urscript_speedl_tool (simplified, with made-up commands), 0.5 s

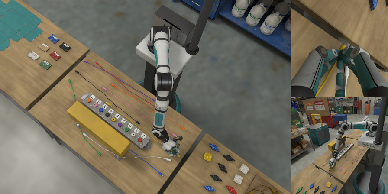R 319 1912 475, 56 72 -41, -75 21 -63, 7, tips 0 -12 145, 10 -4 144, 7 9 144, -5 11 145, -10 -5 145. Base. Camera 1965, 5 90 42, 100 -6 0

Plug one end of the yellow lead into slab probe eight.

speedl(in_tool([0.008, -0.003, -0.010, 0.00, 0.00, 0.00]), a=5)
rq_move(255)
set_thumb([0.000, 0.000, 0.000])
set_index([0.000, 0.000, 0.000])
set_middle([0.000, 0.000, 0.000])
set_ring([0.000, 0.000, 0.000])
set_little([0.000, 0.000, 0.000])
set_base([0.000, 0.000, 0.000])
